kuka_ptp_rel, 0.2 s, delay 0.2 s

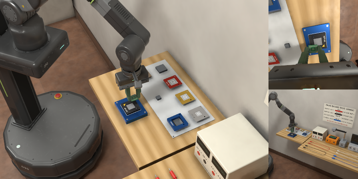R joints 6 53 76 0 51 39, 611 -122 65, 0 0 -100, -71 -71 0, 26. Torso joints 478. Camera 1037 -925 1054, -32 61 -72, 91 41 -5

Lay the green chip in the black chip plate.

PTP_REL {A1 0.08, A2 0.56, A3 0.07, A4 -0.26, A5 -0.70, A6 -0.25}
GRIP(22.5)
